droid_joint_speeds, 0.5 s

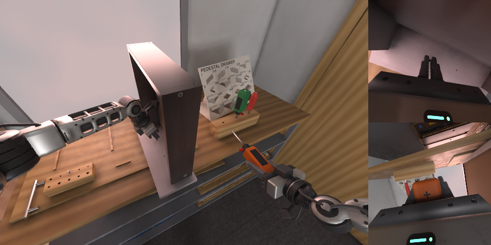R joints 60 85 -119 127 -57 -44 -54, 378 -294 99, 89 23 -39, -25 97 0, 42. L joints 70 23 -83 67 76 -61 -15, 577 75 72, 22 -28 -94, -85 -53 -4, 6. Torso joints 478. Base. Camera 124 -9 539, 75 -8 -66, -10 -99 0

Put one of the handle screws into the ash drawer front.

[0.00, 0.00, 0.00, 0.00, 0.00, 0.00, 0.00, 0.71, -0.01, 0.00, 0.00, 0.00, -0.01, 0.01, 0.00, 1.00, 0.000, 0.000, 0.000, 0.000]
